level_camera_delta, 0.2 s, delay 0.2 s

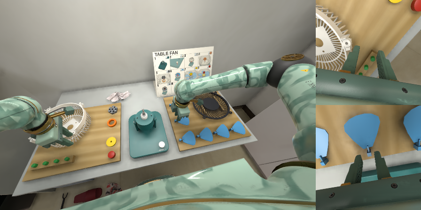R 111 510 308, 0 100 0, 21 0 -98, 26. L -381 447 159, 1 100 0, 49 0 -87, 36. Base. Camera 1367, 0 79 61, 100 0 0

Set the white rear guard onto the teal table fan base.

R500500500 L403500498500531501500 B500500500
